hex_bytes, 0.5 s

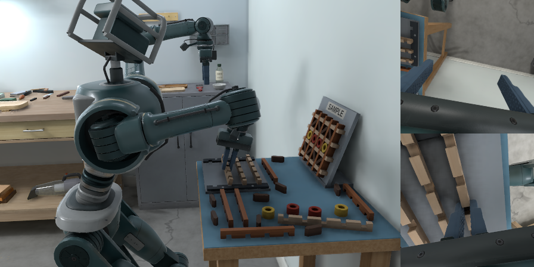R 76 457 1104, -25 97 -2, -97 -25 -4, 11. L 16 210 1430, 0 100 0, -4 0 100, 110. Base. Camera 491, -1 29 96, 100 3 0

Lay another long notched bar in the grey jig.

7F780B841AA57EA7F6FFA800800800800800800000800800800
